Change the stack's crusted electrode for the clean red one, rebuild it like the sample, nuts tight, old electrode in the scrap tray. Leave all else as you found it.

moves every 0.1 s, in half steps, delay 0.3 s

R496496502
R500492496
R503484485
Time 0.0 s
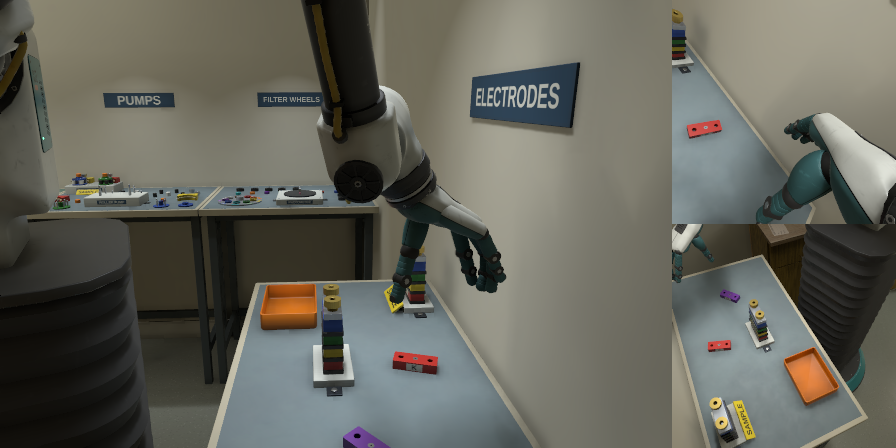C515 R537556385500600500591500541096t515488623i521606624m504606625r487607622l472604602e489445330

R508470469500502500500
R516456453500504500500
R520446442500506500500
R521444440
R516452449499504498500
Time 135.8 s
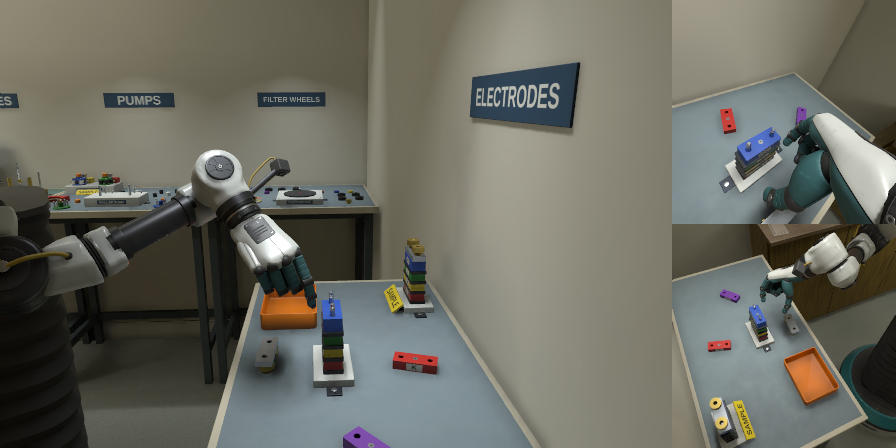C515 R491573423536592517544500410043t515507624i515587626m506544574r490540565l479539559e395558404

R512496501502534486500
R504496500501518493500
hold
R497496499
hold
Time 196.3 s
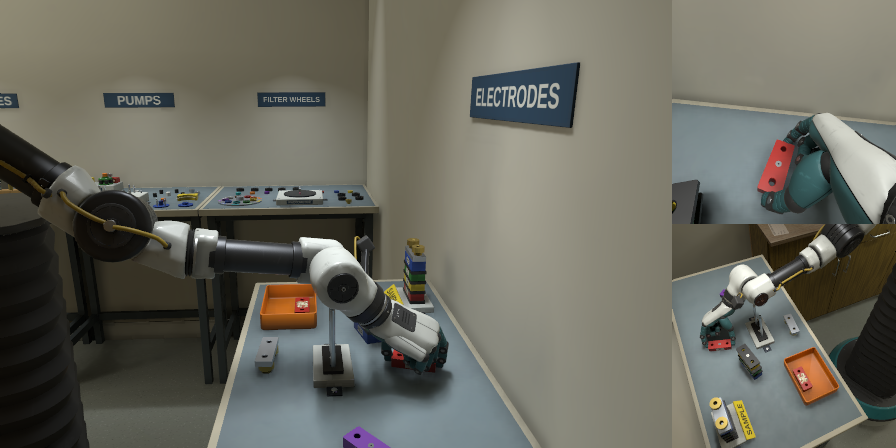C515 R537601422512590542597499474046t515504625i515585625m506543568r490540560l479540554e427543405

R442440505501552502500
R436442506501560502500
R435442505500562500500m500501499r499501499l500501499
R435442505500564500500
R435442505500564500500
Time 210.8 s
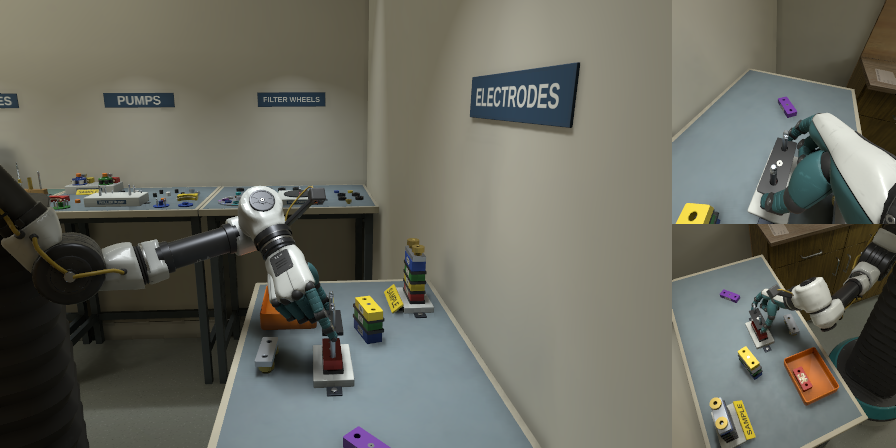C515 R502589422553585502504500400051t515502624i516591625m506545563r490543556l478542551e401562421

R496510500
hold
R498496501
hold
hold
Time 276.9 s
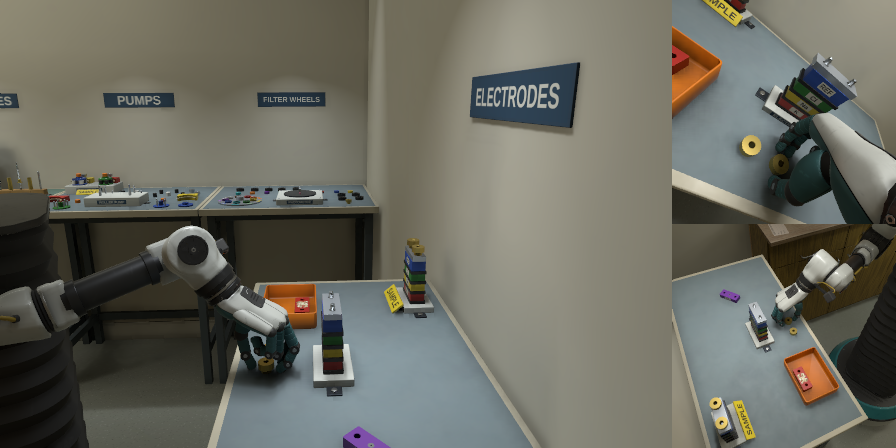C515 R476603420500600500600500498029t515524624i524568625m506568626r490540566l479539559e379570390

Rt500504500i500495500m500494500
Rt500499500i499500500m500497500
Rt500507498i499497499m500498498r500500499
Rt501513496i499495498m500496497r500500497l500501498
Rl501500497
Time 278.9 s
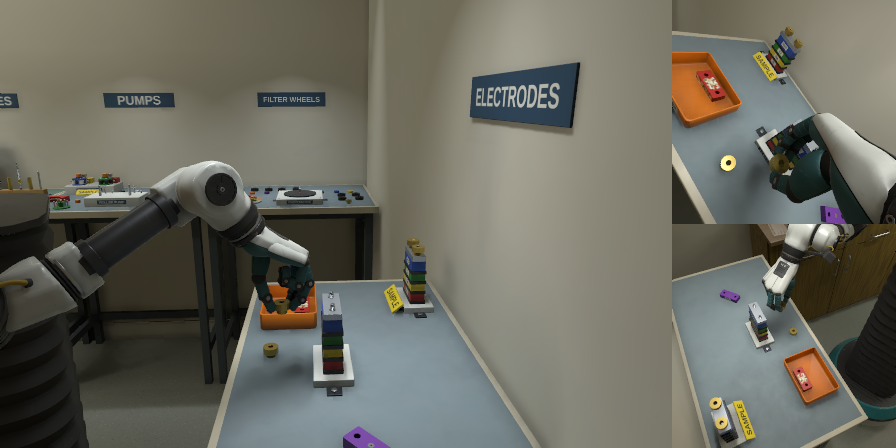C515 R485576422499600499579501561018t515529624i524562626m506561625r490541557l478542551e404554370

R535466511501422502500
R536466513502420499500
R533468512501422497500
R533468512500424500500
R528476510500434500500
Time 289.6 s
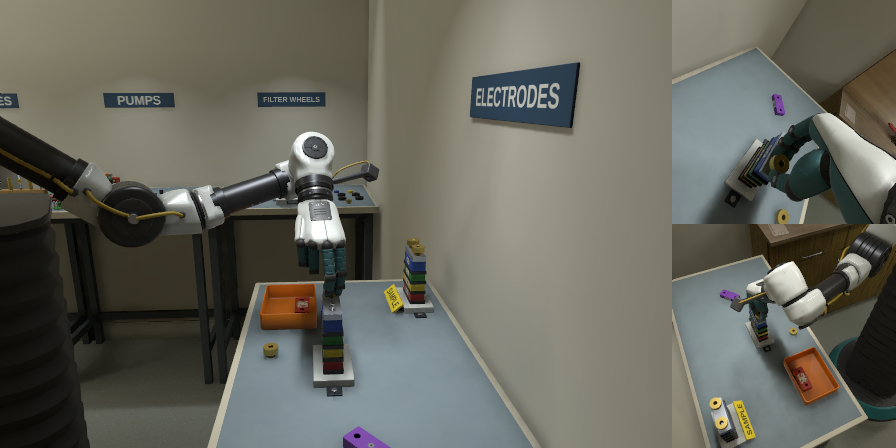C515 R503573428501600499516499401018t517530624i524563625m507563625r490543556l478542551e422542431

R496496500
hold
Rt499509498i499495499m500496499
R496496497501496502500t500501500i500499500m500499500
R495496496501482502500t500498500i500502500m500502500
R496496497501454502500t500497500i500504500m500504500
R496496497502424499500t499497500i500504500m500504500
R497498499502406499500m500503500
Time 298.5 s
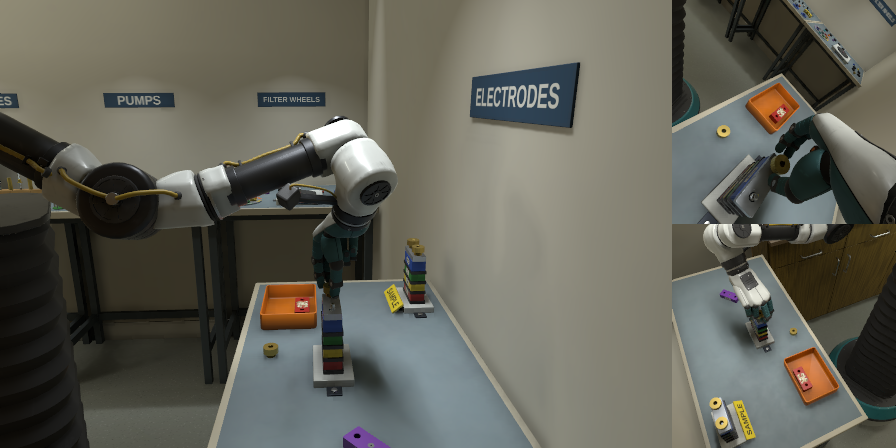C515 R502573428500600500467500594028t516525625i524569626m507568626r490540566l479539559e435532400

R496496500500504500500t500502499i500498499m500498499
Rt501509498i500496499m500496498r500500499
R497498499500506500500t501515496i499494498m500493497r500500497l501500497
R497496499499528498500t502518494i499492497m500491496
R496496500499556498500r500500497
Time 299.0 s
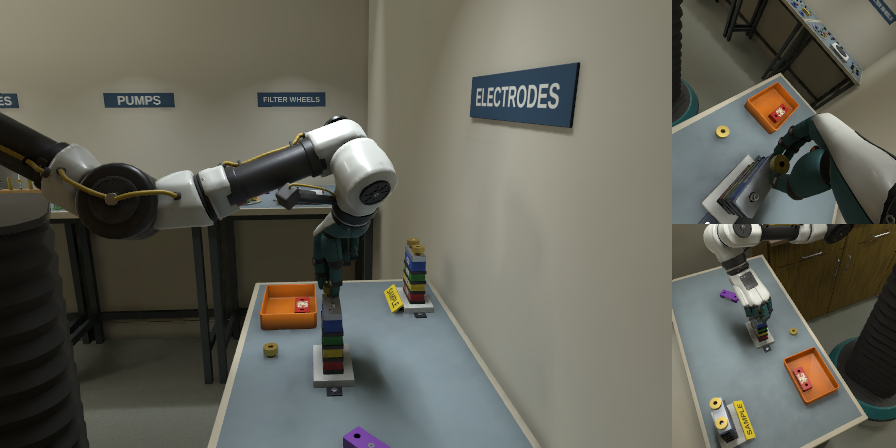C515 R503573428500600500469500595021t515528625i524563626m506565626r490540566l479539559e435532400

R496496500500582500500r500500497l501500497
R496496500500598500500t502516495
R496496502502604499500i498492498r500500497
R496496502501606497500m499490496r500500497l500500498
R498496501500606500500
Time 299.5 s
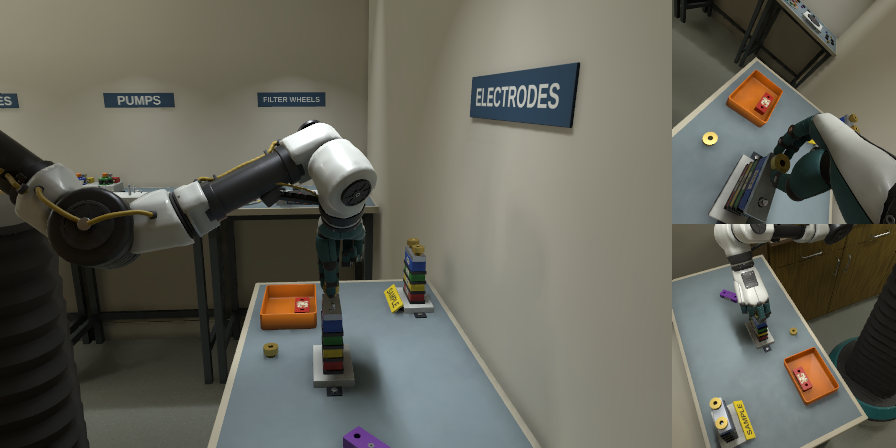C515 R503573428499600499512501599018t515531624i524563625m507565626r490540561l479539555e425543388

R498496501500608500500
R498496501500608500500r500501498l500501499
R498496501499608498500
R499496498497606499500
R499496498498608501500r499501499l500501499
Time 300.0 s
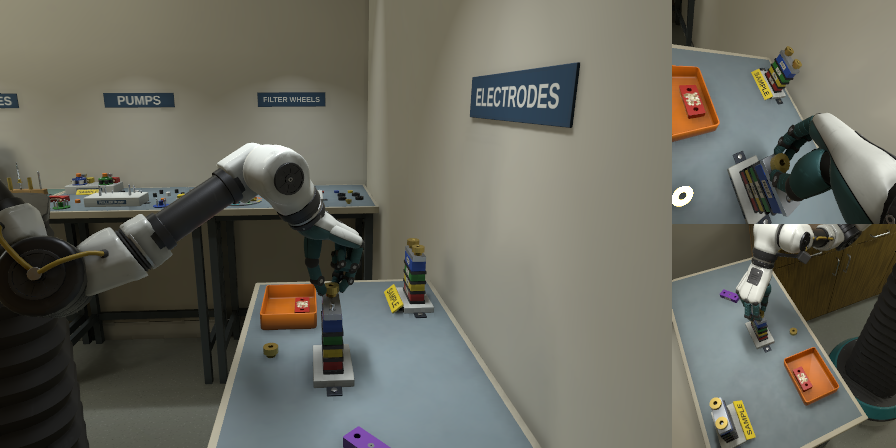C515 R502573428500600500588500548018t516531624i524563625m506564625r491540558l479539553e412556393

R499496498498606501500
R497496499497608499500
R496496497497606499500t500516495m500492497r500502499l500501499
R496496497497608499500
R496498497498606501500
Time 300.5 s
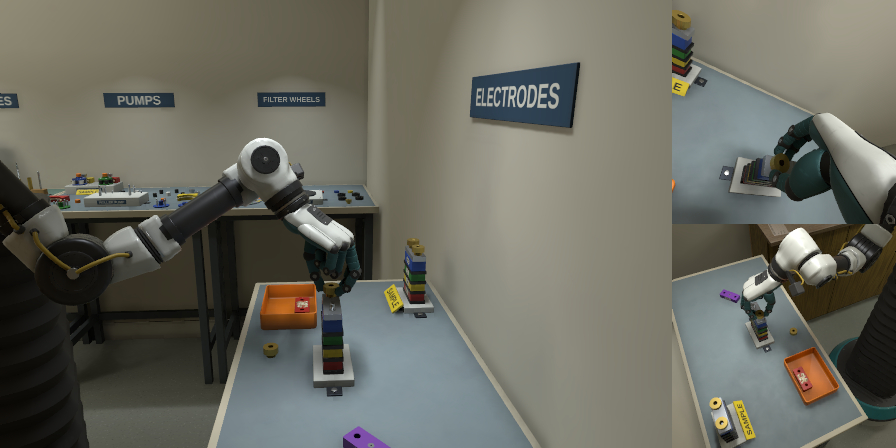C515 R502573428499600501594501465018t516531624i524563625m506564625r490542557l478541552e410558413

R496496497500600500500
R495496496500566500500
hold
R496496497500504500500
hold
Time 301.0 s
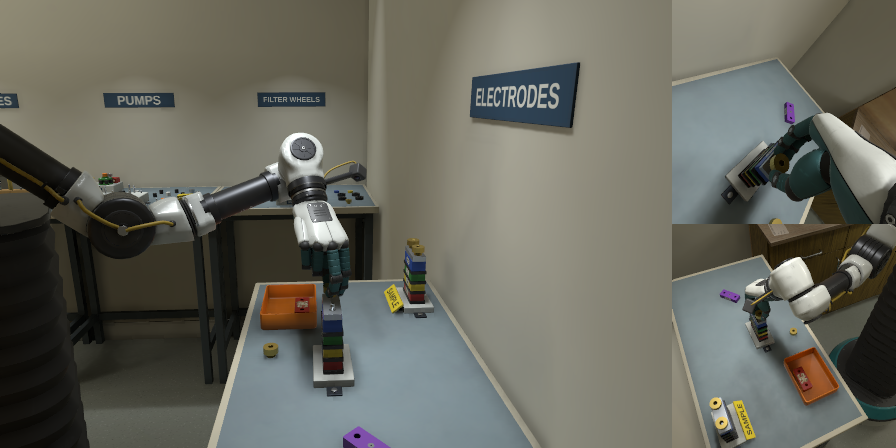C515 R503573428500600500522500402018t516530624i524563625m507563625r490543556l478542551e422542431

hold
R496496500500500500500t499517495m499494498
hold
hold
hold
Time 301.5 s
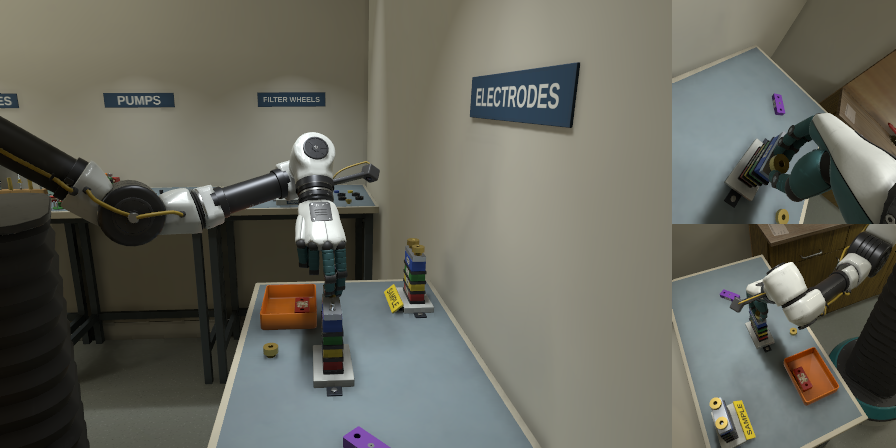C515 R503573428500600500516500401018t516530624i524563625m506563625r490543556l478542551e423542431

R495496498500496500500t499510498i499496499m500496499
R495496496500490500500t500502500i500499500m500499500
R495498496500462500500t500498500i500502500m500502500
R496498497500432500500t500497500i500504500m500504500
R497498499502408499500t499497499i500504500m500505500
R497496499502398499500i500503500
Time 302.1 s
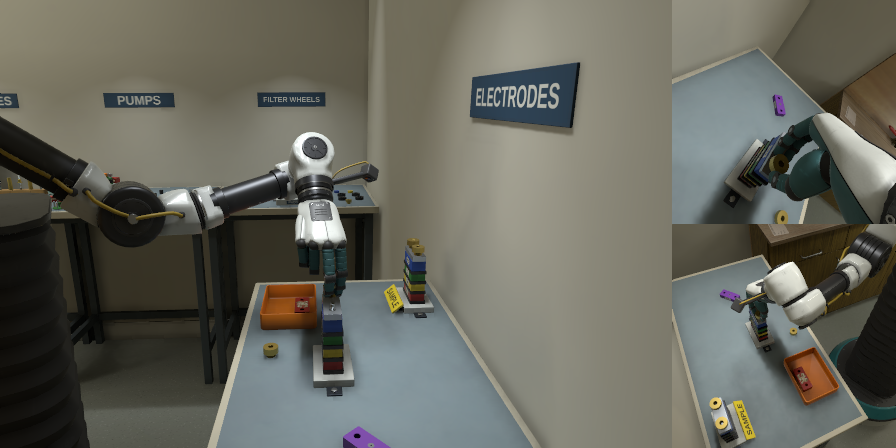C515 R503573428500600499526500403021t517528625i524563626m506563626r490543556l478542551e421544430

R498496501500394500500i500502500r500499501l500500501
R498496501499396498500r500498504l500499504
R498496501499396498500r500499503l501497504
R496496502500394500500t499500500r500498506l500499504
R496496502502394499500r500499504l500500502
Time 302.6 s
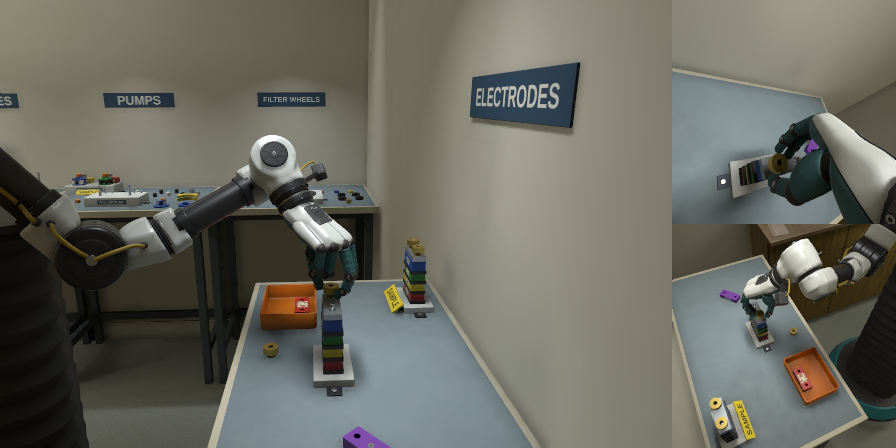C515 R502573428499600500586500449028t516525624i524568626m506568626r490543556l478542551e412555419

R496496502502396499500r500500504l500500502
R496496502502394499500r500500502
R496494502501394502500r500500502l501500502
R498494501501394502500r500500502
R498494501501394502500r500500502l500500502
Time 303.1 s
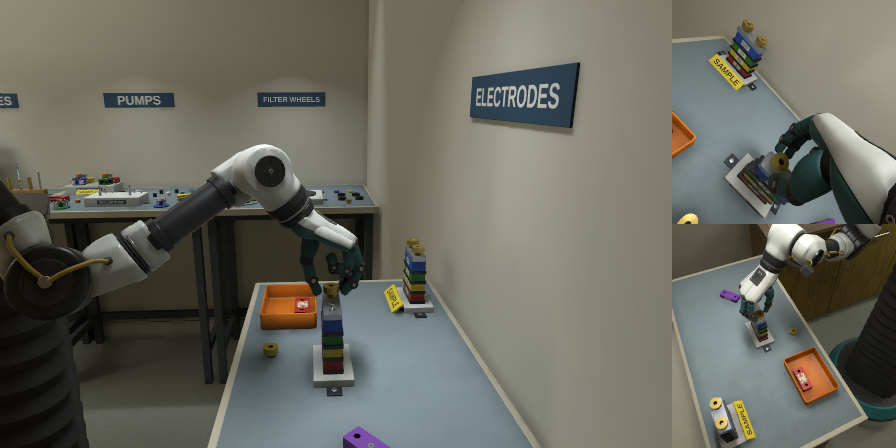C515 R502573428500600499588500547028t515525624i524568626m506568626r490541564l478540557e412555391

R498496501503394501500
R498496501503396501500
R498496501502404499500
R498494501500408500500l501500501
R496494502500432500500
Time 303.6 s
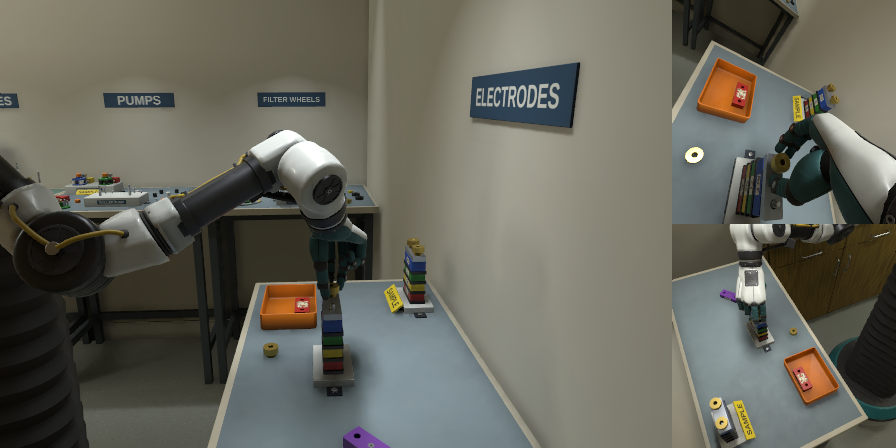C515 R503573428500600499514501599028t515525624i524568626m506568626r490541566l478540559e426542389

R495494503500466500500
hold
hold
hold
Rt500504500i500494500m500495500
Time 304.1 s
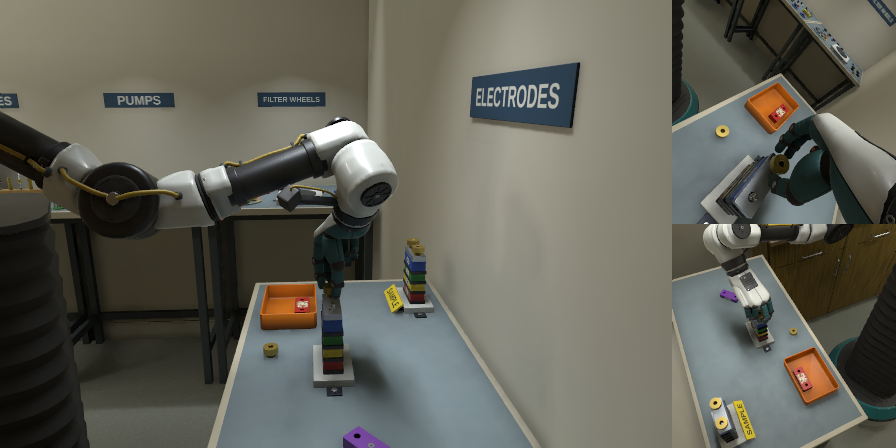C515 R503573428500600500467500594028t515525624i524568626m506568626r490541566l479540560e436531400

R496496502500502500500
R496496502500504500500t500504501i500494500m501494500
Rt500504500i500494499m500500499
Rt500502499i499498499m500498498
R497496499499508498500t501508498i499496499m500495498r500500498l500500498
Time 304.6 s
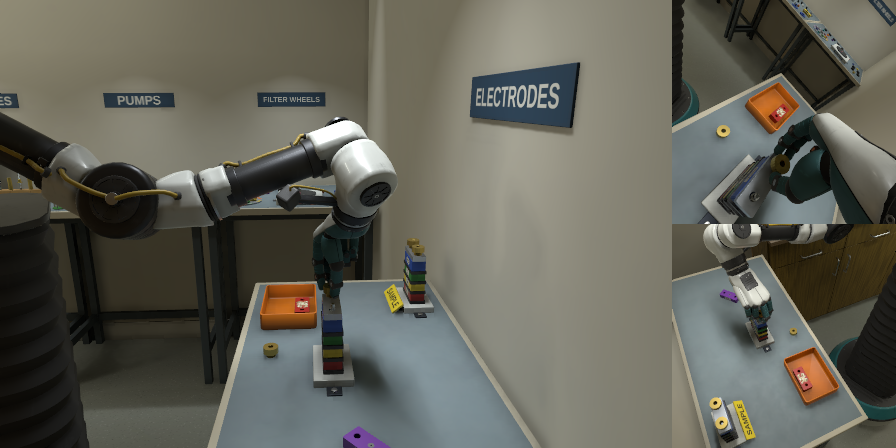C515 R503573428500600500468500595022t515528624i524564626m506565626r490541566l479540560e436531400

R497496499499530498500t501510497i499494498m500493498r500500497
R497496499500556500500l501500497
R497496499500580500500t501510497i498493498m500493498r500500497
R497496499500598500500t502511497i498492498m500492498r500500497l501500498
R497496499502606499500t502513496i498491497m499491497r500500497l500500498
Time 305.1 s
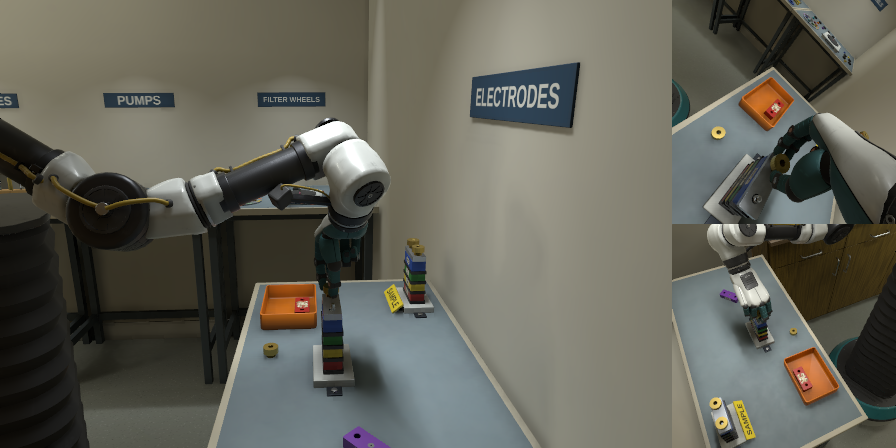C515 R503573428500600499488501599018t515530624i525562626m506564625r490541564l479540558e431537395

R497496499502608499500r500500497l500500498
R497496499499608498500l500500498
R498496501499608498500r500501497l500501498
R498496501499608498500
R497496499500606500500
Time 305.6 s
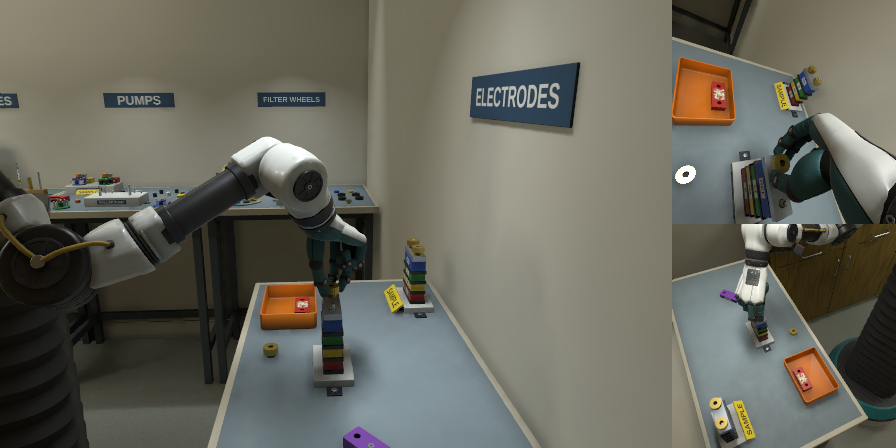C515 R502573428500600500571500571018t515531624i524563626m506564626r490540560l479540554e416551386

R497496499500608500500t500510497i498492497m500494497r499501498l500501498
R496496497498608501500t500508498i498493498m500495498
R496496497497608499500i499494498
R496496497497608499500t500510497i499493498r500502499
R496496497498606501500t500512497i499492498m500494498
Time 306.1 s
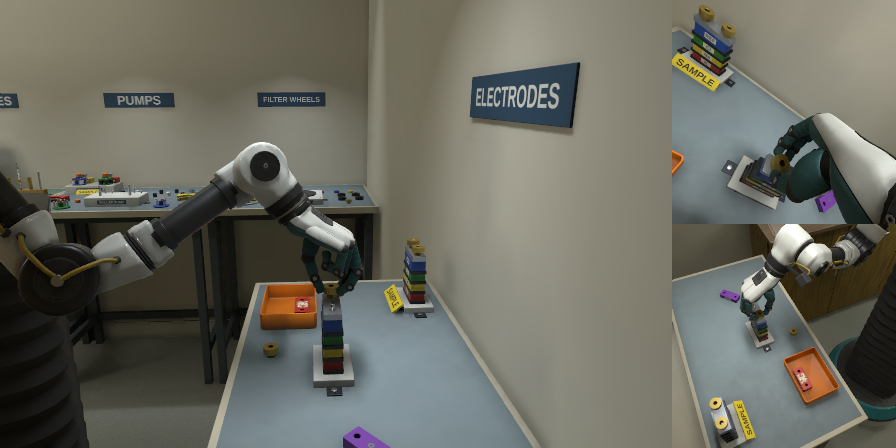C515 R503573428500600501599501484018t516530624i524563625m506563625r490542556l478541551e410559408

R496496497498606501500t500510497i498493498m500495498
R496496497498608501500t500512497i498492498m500494498
R496496497498600501500t500514496
R495496496498566501500
hold
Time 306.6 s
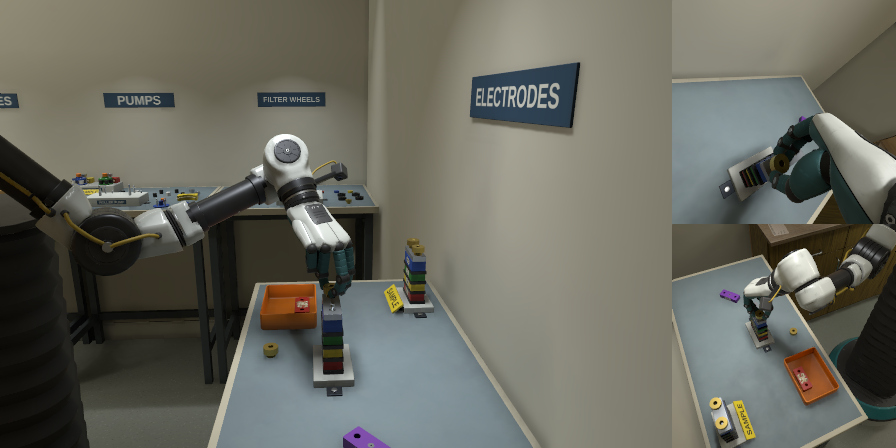C515 R503573428500600501553501415018t516529624i524562625m506563625r490543556l478542551e415552425

hold
hold
R496496500500500500500
hold
hold
hold
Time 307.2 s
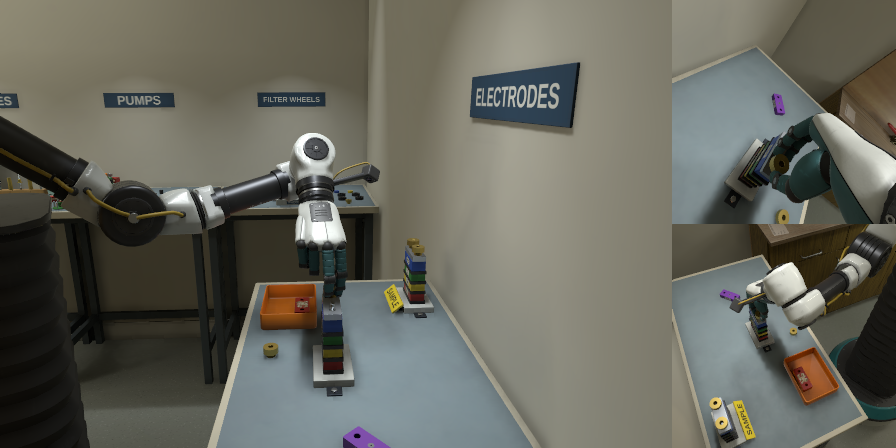C515 R503573428500600500516500401018t515529624i524562625m506562625r490543556l478542551e423542431

R495496498500496500500t500509498i499495499m500497499
R496496497500490500500t500501500i500499500m500499500
R496498497502462499500t500498500i500502500m500502500
R496498497503432501500t500497500i500504500m500504500
R495498498500410500500t499497500i500504500m500504500
R497496499500400500500m500503500
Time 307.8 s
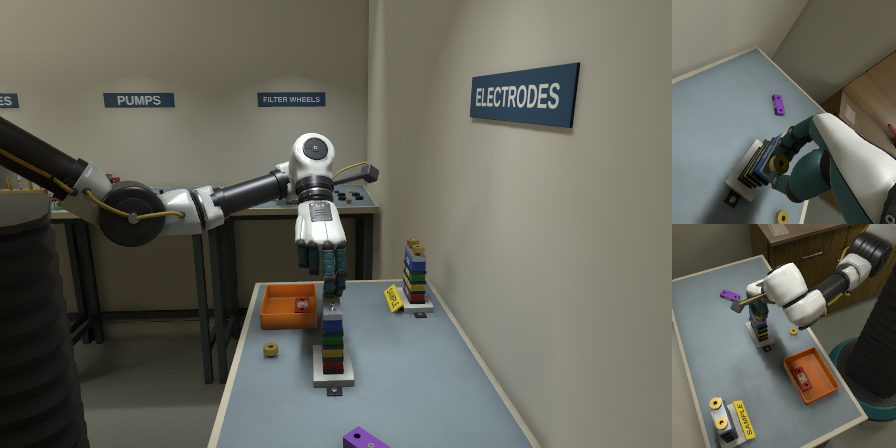C515 R503573428500600499521499402020t516528624i524562626m506563626r490543556l478542551e421544430

R498496501500396500500t499500500i500503500m500502500r500498502l500499501
R501496502499394498500r500499504l500499503
R498496501499394498500r500498507l501497504
R496496502500394500500l501499505
R496496502500394500500r500500504
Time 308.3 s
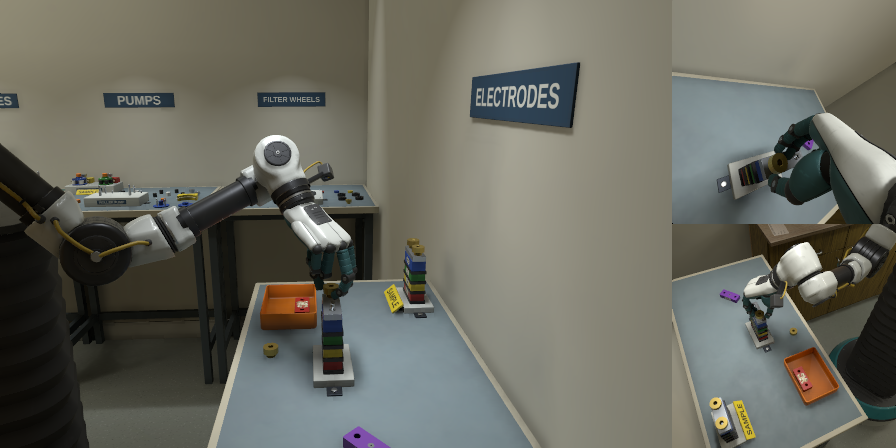C515 R502573428499600500586500449027t515525624i524568626m506568626r490542557l478541552e410557416

R496496502502394499500r500500502l500500502
R498496501503394501500r500500502l500500502
R497496499501396502500
R497494499501394502500l500500502
R498494501501394502500r500499501
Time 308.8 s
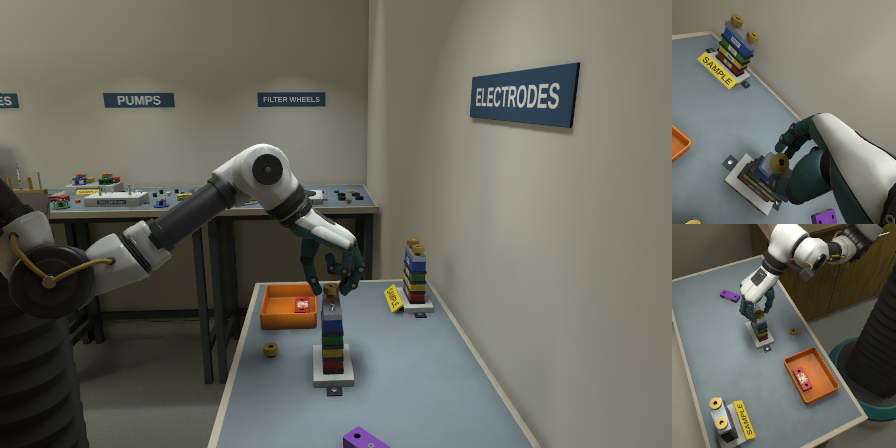C515 R502573428500600499592500539028t515526624i524569626m506568626r490541564l479539557e412555391

R498494501503396501500
R498496501503396501500r500499501
R498496501500402500500
R499496503500408500500
R496494502500432500500
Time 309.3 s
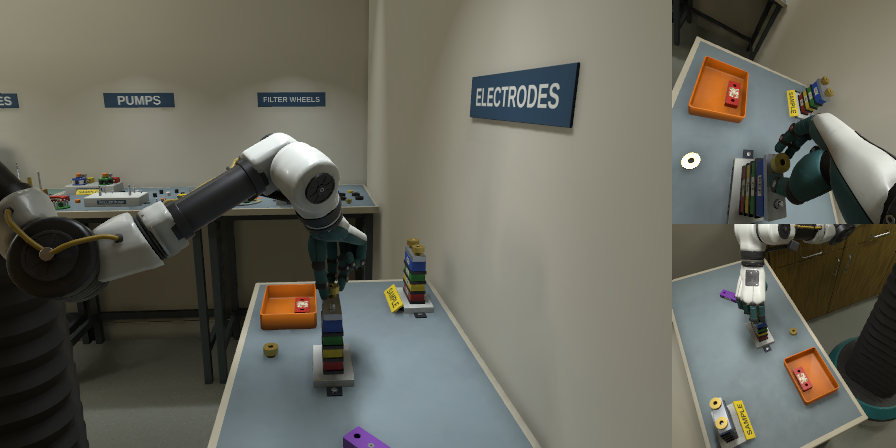C515 R502573428500600499532501595028t515526624i524569626m506568626r490540566l478539559e423545387

R494494501500466500500
hold
hold
hold
R498496501500502500500t500505500i499493500m501495500
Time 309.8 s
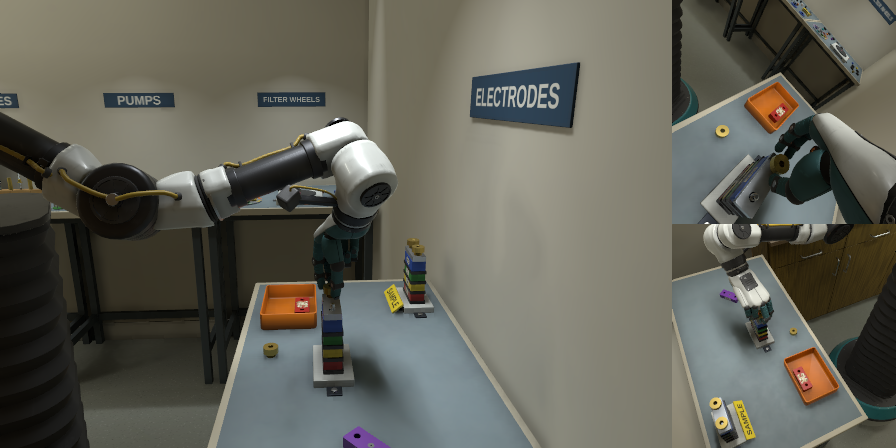C515 R503573428500600500467500594028t515526624i524569626m506568626r490540566l478539559e436532400

hold
R496496502500502500500t500505500i500493499m500497499
R496496500500504500500t500501500i500497499
Rt501507498i499495498m499496498r500500499l501500499
R497496499500508500500t501513496i499493498m500493498r500500497l501500497
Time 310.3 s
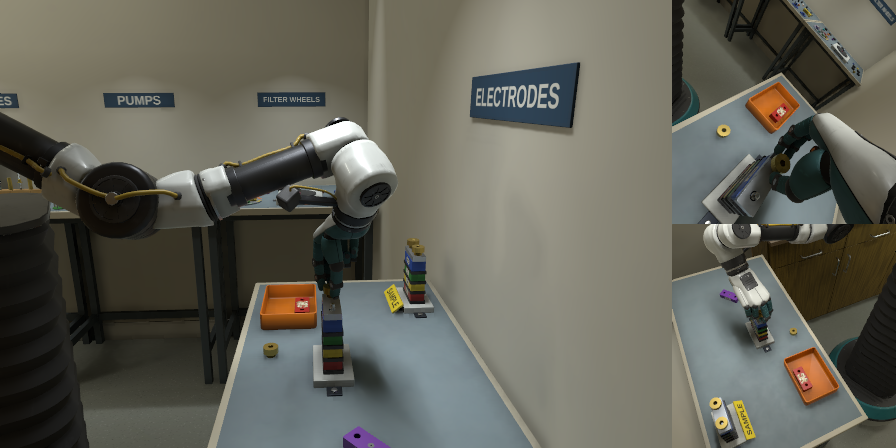C515 R503573428500600500467500595021t515529625i524564626m507565626r490540566l478539559e436532400

R498496501499528498500t502516495i498491497m500491497
R498496501499554498500r500500497l501500497
R497496499500580500500r500500497l501500498
R497496499502598499500r500500497l500500498
R497496499502606499500r500500497l500500498
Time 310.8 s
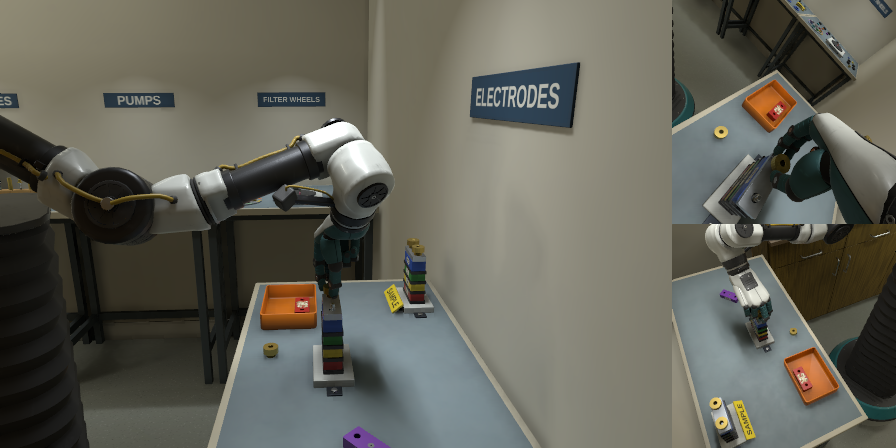C515 R503573428500600499481501598018t515530624i524563625m506564625r490540563l479539557e431537395

R498496501499606498500
R498496501499608498500i499490497r500501497l500501498
R498496501499608498500
R498496501500608500500
R497496499500608500500t501514496r499501499l500501499
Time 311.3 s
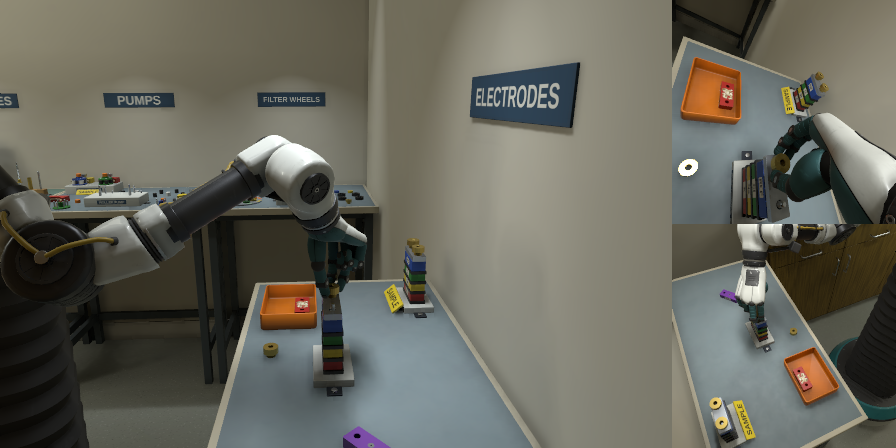C515 R502573428500600500563501578018t515531624i524563625m506564625r491540559l479539554e416552386

R499494498500608500500
R499496498497608499500
R499496498497606499500r500501499l500501499
R496496497497606499500
R496496497498608501500
